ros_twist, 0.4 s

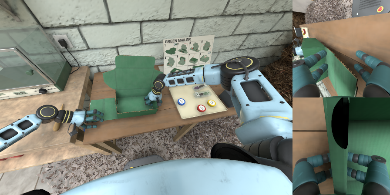R 481 -130 0, 0 19 -98, -1 98 19, 3, tips 19 -11 107, 19 8 106, -19 8 107, -19 -11 107. L 399 208 57, 2 -71 -70, -2 70 -71, 65, tips 19 41 125, 19 -41 125, -19 -41 125, -19 41 125. Base. Head -12 54. Camera 123 -13 595, 57 -12 -81, -21 -98 0

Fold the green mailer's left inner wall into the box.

right_twist: {linear: {x: -0.001, y: -0.001, z: -0.005}, angular: {x: -0.14, y: 0.00, z: 0.01}}
right_gripper: {position: 0.000}
right_thumb: {thumb_x: 0.000, thumb_y: 0.000, thumb_z: 0.000}
right_index: {index_x: 0.000, index_y: 0.000, index_z: 0.000}
right_middle: {middle_x: 0.000, middle_y: 0.000, middle_z: 0.000}
right_ring: {ring_x: 0.000, ring_y: 0.000, ring_z: 0.000}
left_twist: {linear: {x: 0.115, y: 0.005, z: 0.000}, angular: {x: 0.00, y: 0.00, z: 0.00}}
left_gripper: {position: 0.045}
left_thumb: {thumb_x: 0.000, thumb_y: -0.022, thumb_z: 0.003}
left_index: {index_x: 0.000, index_y: 0.033, index_z: 0.002}
left_middle: {middle_x: 0.000, middle_y: 0.033, middle_z: 0.002}
left_ring: {ring_x: 0.000, ring_y: -0.033, ring_z: 0.002}
cmd_vel: {linear: {x: 0.000, y: 0.000}, angular: {z: 0.000}}
head: {pan: 0.00, tilt: 0.00}
